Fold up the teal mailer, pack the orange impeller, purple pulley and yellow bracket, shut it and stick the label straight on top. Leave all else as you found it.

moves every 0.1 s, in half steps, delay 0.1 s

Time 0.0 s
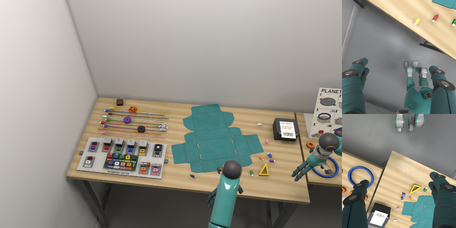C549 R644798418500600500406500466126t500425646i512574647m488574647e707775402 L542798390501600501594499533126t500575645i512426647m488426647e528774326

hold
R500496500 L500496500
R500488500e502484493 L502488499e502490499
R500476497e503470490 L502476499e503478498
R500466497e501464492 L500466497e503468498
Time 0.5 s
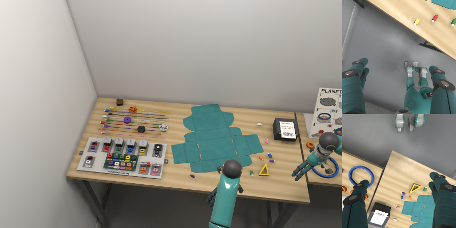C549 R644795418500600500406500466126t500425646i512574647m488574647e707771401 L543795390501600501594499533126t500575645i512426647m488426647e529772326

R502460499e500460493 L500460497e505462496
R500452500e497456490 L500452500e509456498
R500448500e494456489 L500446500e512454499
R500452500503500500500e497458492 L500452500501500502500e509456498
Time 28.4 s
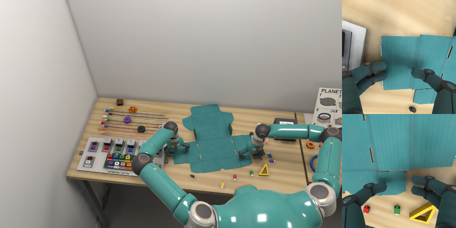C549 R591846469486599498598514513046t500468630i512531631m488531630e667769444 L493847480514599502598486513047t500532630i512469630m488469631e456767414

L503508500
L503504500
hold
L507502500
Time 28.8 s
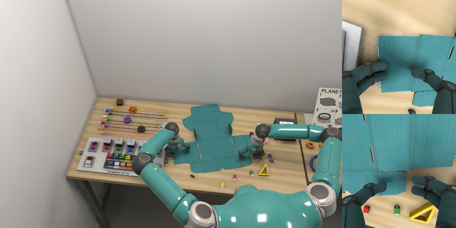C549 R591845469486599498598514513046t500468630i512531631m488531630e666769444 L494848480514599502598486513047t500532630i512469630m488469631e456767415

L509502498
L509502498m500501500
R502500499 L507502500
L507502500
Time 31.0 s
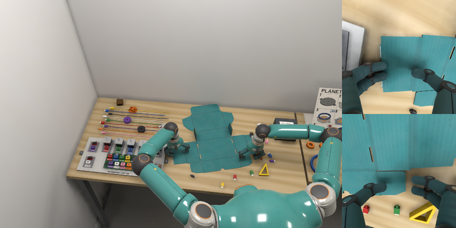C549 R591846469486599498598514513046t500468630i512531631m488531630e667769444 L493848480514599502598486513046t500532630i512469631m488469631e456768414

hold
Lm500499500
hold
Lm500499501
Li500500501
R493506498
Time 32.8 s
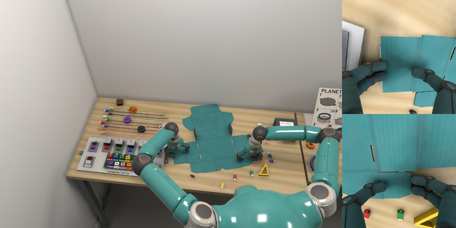C549 R588849468487599498598513513046t500468630i512531630m488531630e664772445 L493848480513599502598487513046t500532629i512469631m488469631e456768414

R492506499
R492506499i500500502
hold
hold
R494500499
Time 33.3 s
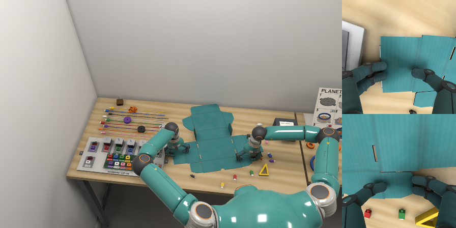C549 R588849468487599499598513513047t500468630i512532631m488532631e663771445 L493848480513599502598487513046t500532629i512469631m488469631e456768414

R494494499m500498501
R494490499i500498501
R494488499i500497500
R494484499i500497499m500496499
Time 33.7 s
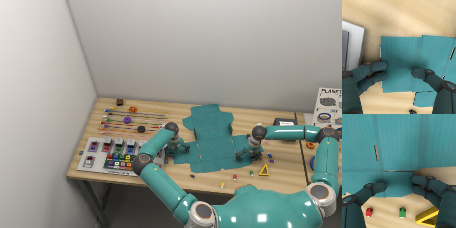C549 R587847467486599498598514513048t500468630i512533632m488533632e663771445 L493848480513599502598487513046t500532629i512469631m488469631e456768414

R493478500i500496499e496482501
R488474501i500496498m500496498
R483472500i500496498m500496498
R479472498i500496498m500496498
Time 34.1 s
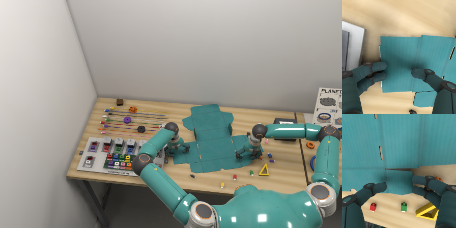C549 R586843467486599498598514513047t500468630i512532632m488532632e663767446 L493848480513599502598487513047t500532629i512469631m488468631e456768414

R479474498m500495498
R483486498i500495499
R490496500i500496499 Li500501500
Ri500496499
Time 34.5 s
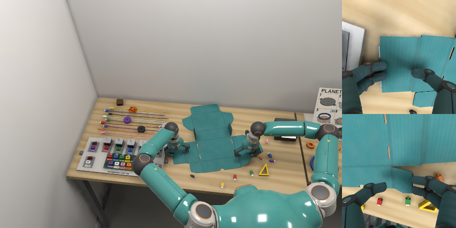C549 R584838467486599498598514513047t500468630i512532630m488531630e661766446 L493848480513599502598487513047t500532629i512469631m488468631e456768414

Lm500501500
R493500500
R484492499499500506500i500496500
R473484498498500514500
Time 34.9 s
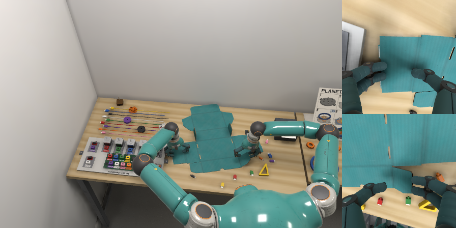C549 R583838467486599498598514513046t500468630i512531630m488531630e661766446 L493848480513599502598487513047t500532630i512469630m488468630e456768414

R470482497497498522500 Lm500501501
R475484497496498528500m500497500
R480488497495500534500i500498501 Li500500501
R486494498494500535500m500499501 Lm500501501
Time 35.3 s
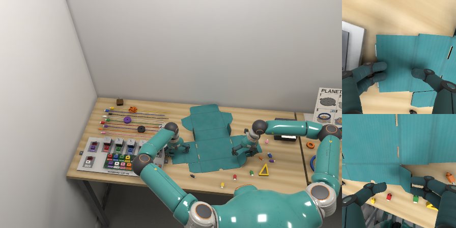C549 R578833466470595496594530513044t500468630i512529629m488528629e666768444 L493848480513599502598487513046t500532629i512469630m488469630e456768414

R490498497492500536500i500500502m500501502
R495500496493498538500i500502502m500502502
R496504498493498538500i500503503m500504502 Li500499501
R495506496495500536500i500504503m500505502
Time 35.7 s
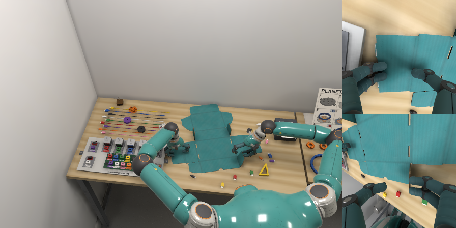C549 R576831466449586493585551511042t500468630i512526629m488526629e673772440 L493848480513599502598487513046t500532629i512470630m488469630e456768414

R492508496495500536500i500506504m500506503
R489510496492498536500i500507504m500507503
R484518495492500536500i500509505m500509504
R477514500495500534500i500505501m500503500e508552484
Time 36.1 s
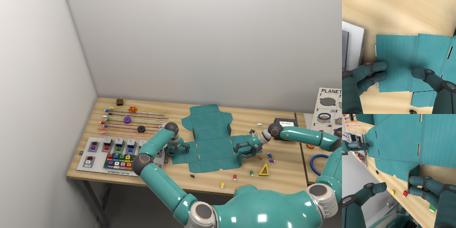C549 R574831466427567490567574509046t500468630i512531632m488531631e681784433 L493848480513599502598487513046t500532629i512470630m488469630e456768414

R476516498497500525500m500499499e498544491
R472518496497500520500e490540497 Lm500500501
R468516494i500500499e485528504 Le504496502
R468514497 Li500498501
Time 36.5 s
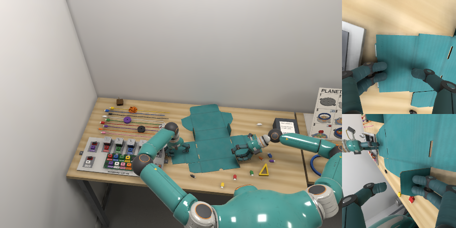C549 R569834465417554489554584507048t500468630i512534632m488532631e680790432 L493848480513599502598487513046t500532629i512470630m488469630e456768414

R473518498i500499499
R480524497i500498500 Lm500500501
R489516498i500498500
hold
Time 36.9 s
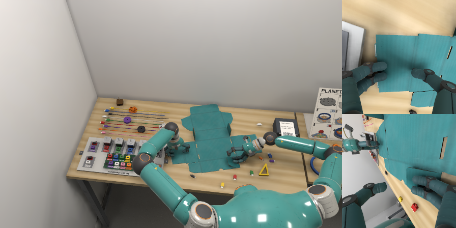C549 R564838464416553489553585507047t500468630i512532631m488531631e676793434 L493848480513599502598486513046t500532629i512469631m488469631e456767415

hold
hold
R507494500 Lm500499501
R516484501m500501500
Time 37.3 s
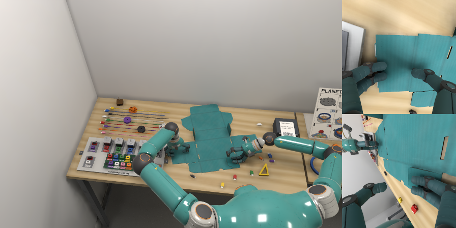C549 R564838464417554489553584507045t500468630i512530630m488530631e676793434 L493848480513599502598486513046t500532629i512469630m488469631e456767415

R525480503
R531482504
R532488506
R535492506
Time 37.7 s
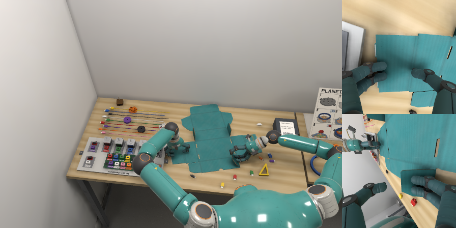C549 R570834465416553489553585507046t500468630i512531631m488531631e680791431 L493848480513599502598486513046t500532629i512469630m488469631e456767415

R535494506
R532496506499500498500t500503500i500496500m500496500
R520504503502500486500t500510500i500488500m500488500
R509510498505500474500t500513500i500488500m500488500
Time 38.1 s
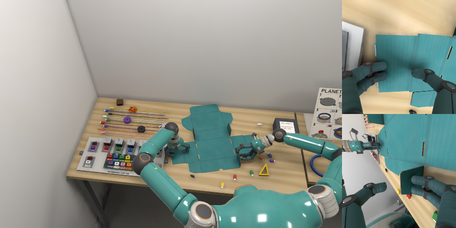C549 R577833466417555489554584507043t500469630i512529631m488530631e684788429 L493848480513599502598486513046t500532629i512469630m488469631e456767415

R503512498507500467500t500502499i500499499m500500499 Li500499502
R503514498507502467500t500503498i500499498m500499498
R504514499507502467500t500499500i500497500m500496500
R503514500506500465500t500505501m500493501
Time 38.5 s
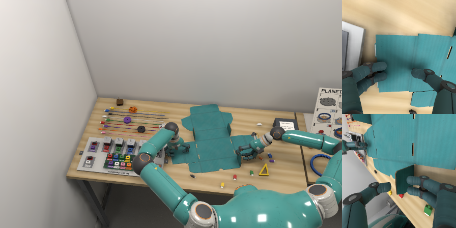C549 R578836465432573493572568511030t500477629i512523630m488523630e680779434 L493848480513599502598486513046t500532629i512469631m488469631e456767415

R502514499506500465500t500505501m500496501
R502514499506500465500t500504500i500495500m500495500e462468529 Li500499501
R500512500505500466500t500503500i500495500m500496500e456470531
R498510501503500465500t500502500m500496500
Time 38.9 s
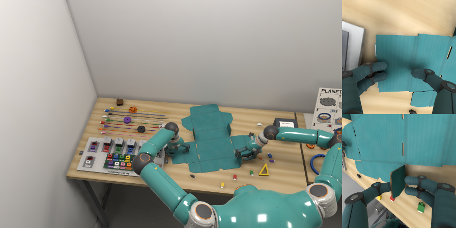C549 R579839465453588496587547513019t500481630i512517631m488517631e672772440 L493848480513599502598486513046t500532629i512469631m488469631e456767415

R497512500503502465500t500503500
R497510500502502466500t500501499i500498499m500498499
R497514500502500466500t500504497i500495498m500496498
R498516501502500466500t500504500i500497500m500497500
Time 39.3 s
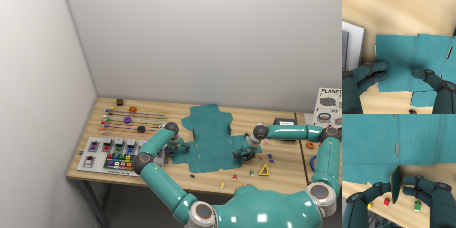C549 R579841465474597498596526513014t500483630i512514631m488514631e663770445 L493848480513599502598486513046t500532629i512469631m488469631e456767415

R498524501503500468500t500501500i500499500m500499500
R500528500504500472500t500504499i500497499m500497499
R500518500502500483500t500499500i500499500m500500501 Lm500498501
Rt500503499i500497499m500497499
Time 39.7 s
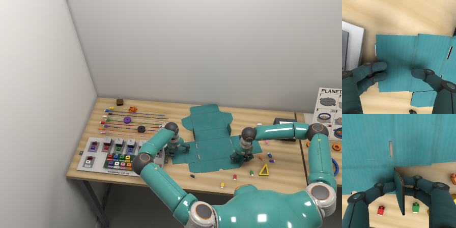C549 R579847465499600500599501513007t500487628i512510630m488511629e649769450 L493848480513599502598486513046t500532629i512469631m488469631e456767415

Rt500505497i500496498m500496498
Rt500505498i500497499m500496498
Rt500505498i500497499m500497499
Rt500505498i500497499m500497499
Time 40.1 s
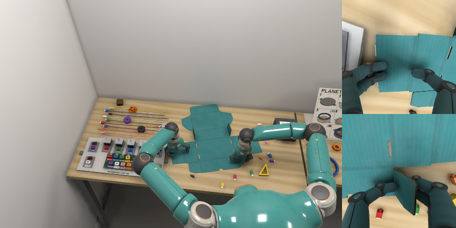C549 R579847465500600500599500513004t500488628i512509629m488509629e649769450 L493848480513599502598486513046t500532629i512469631m488469631e456767415

Rt500506497i500496498
Rt500507497m500496499
Ri500495498 Li500498501
Rt500508496m500495498
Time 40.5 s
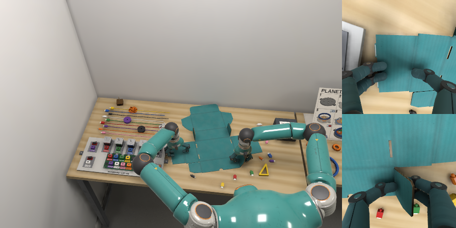C549 R579847465500600500599500513003t500488628i512508629m488508629e649769450 L493848480513599502598486513046t500532629i512469631m488469631e456767415

R503504500t500509495i500494498
Rt500510495m500495498
hold
hold
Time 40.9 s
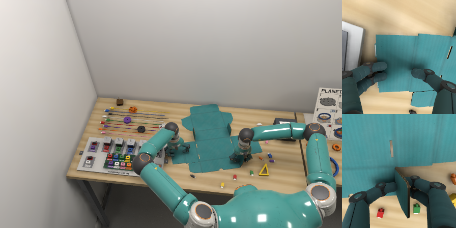C549 R578847465500600500599500513001t500489629i512506629m488506629e649769450 L493848480514599502598486513046t500532629i512469630m488469631e456767415

hold
Rt500509494
L499506498m500497501
R506504501 L500498500
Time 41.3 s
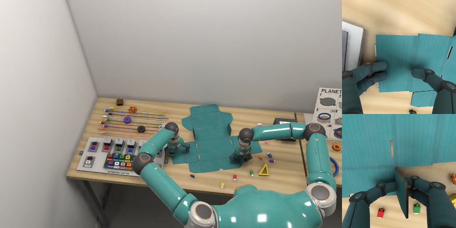C549 R578847465500600500599500513000t500489629i512506629m488506629e649769450 L493848480514599502598486513046t500532629i512469630m488469630e456767415

R503502500 L500490500
L498486501
L500486500i500501500m500501500
R502500499t500509495i500495499m500496499 L499494498i500501499m500502499
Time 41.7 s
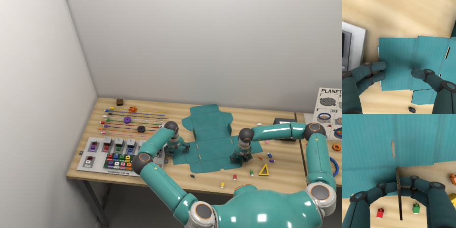C549 R579847465500600500599500513000t500490628i512506628m488506628e649769450 L493845480514599502598486513048t500532629i512467631m488467631e456766414

R506500498 L498498497
R512502499 Li500501499
R513502500 L498502497
R513502500t500510493i500494497m500494498 L498502497
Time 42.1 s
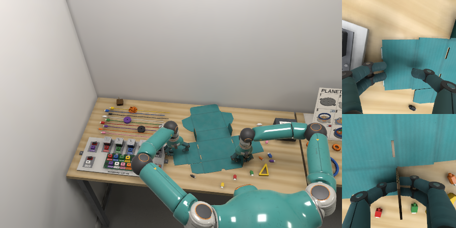C549 R581846465500600500599500513000t500490629i512506629m488506629e651769450 L493845480514599502598486513046t500532630i512469630m488469630e455765414

R512502499 L496502498
R509502498 L496500498
R507502500
hold
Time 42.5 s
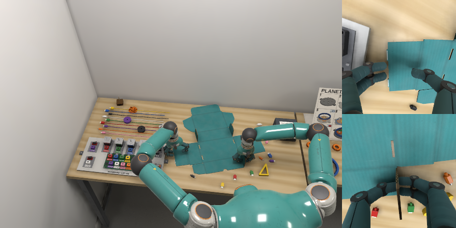C549 R583846465500600500599500513000t500490629i512505629m488506629e653768449 L492845479514599502598486513046t500532629i512469630m488469630e455765413

hold
L500502497
L501504492500498500500
L500506487500494500500
L500508490
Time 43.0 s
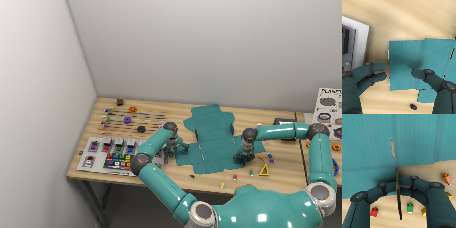C549 R583846465500600500599500513000t500490629i512505629m488506629e653768449 L492845478514599502598486514046t500532629i512469630m488469630e454765412

L499510496
L500512500
L500512500
L500510500
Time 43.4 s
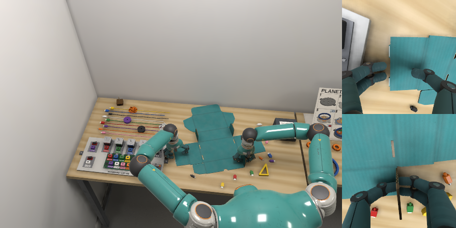C549 R583846465500600500599500513000t500491629i512505629m488506629e653768449 L492848477514599502598486516046t500532629i512469630m488469630e454766412

L500508500
Ri500495498 L501504502
hold
L506502501i500500501
L506502501m500500501
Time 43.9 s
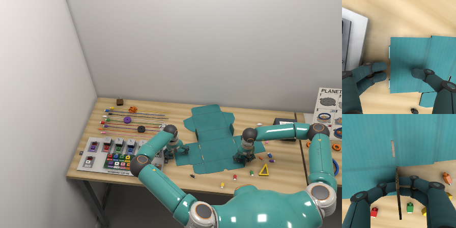C549 R583846465500600500599500513000t500491629i512505629m488506629e653768449 L492849477514599502598486516046t500532629i512469630m488469630e454767412

L508502501
L508502501
L508504501
L508504501
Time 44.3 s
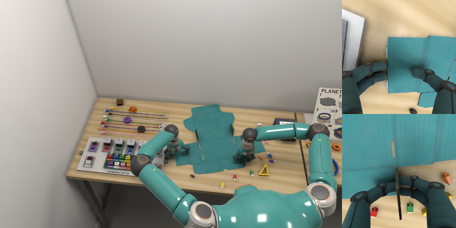C549 R583846465500600500599500513000t500491629i512506629m488506629e653768449 L493848477514599502598486516046t500532629i512469630m488469630e455767413

hold
Lm500501501
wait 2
L504498499
L507492500
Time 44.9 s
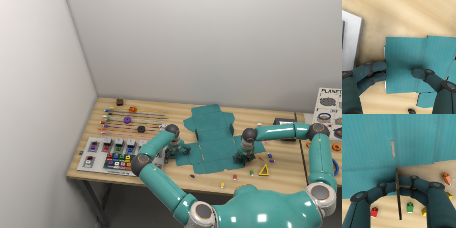C549 R583846465500600500599500513000t500491629i512506629m488506629e653769449 L494848478513599502598486516047t500532629i512469631m488469631e455766413

L507488502m500501500
L504486502
L506482501
L506478501m500502499
